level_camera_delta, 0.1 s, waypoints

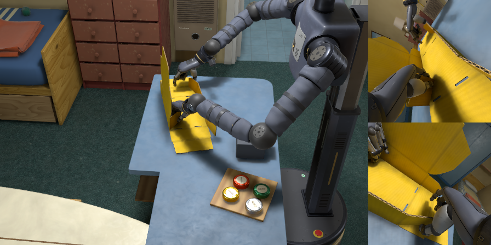R -22 1205 1754, -17 98 -8, -97 -19 -16, 47, tips 15 4 123, 15 89 124, 6 44 75, -10 41 66, -21 39 60. L -45 1216 1491, -35 94 0, 21 8 -97, 0, tips 18 -58 121, 19 -74 125, 3 -57 128, -11 -51 119, -24 -86 110. Base. Camera 1236, -1 63 77, 100 2 0

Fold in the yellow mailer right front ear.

R483503494495500497499t500500500i500500501m500499500r500500500l500500499 L505529498497500494500t503468477i501513497m503524489r500501500l497498500 B500500500
